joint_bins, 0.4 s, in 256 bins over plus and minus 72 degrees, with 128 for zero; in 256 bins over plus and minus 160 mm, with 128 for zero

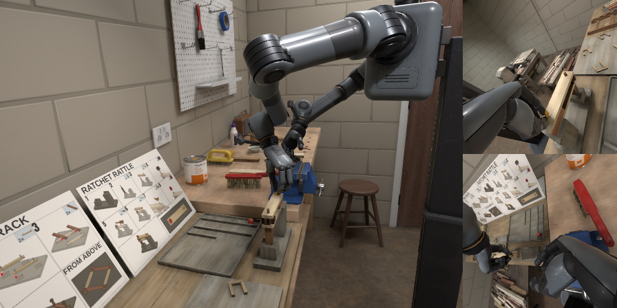R joints 36 54 -71 99 -73 39 -131, 365 30 210, -60 74 -29, 64 23 -73, 23, tips 17 27 123, 25 67 125, 6 67 124, -14 67 121. L joints 62 61 -96 116 93 -86 -136, 350 233 142, 1 1 -100, 92 -40 0, 4, tips 18 -38 122, 25 -59 124, 6 -57 124, -13 -41 59. Torso joints 917. Base. Camera -35 1103 538, 52 -81 -28, -85 -53 -5

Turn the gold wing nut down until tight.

128 128 128 128 128 128 128 63 128 128 128 128 128 128 128 128 128 128 128 128 140 121 101 145 86 119 88 18 128 129 128 128 127 128 128 127 129 128 128 129 127 128 128 128
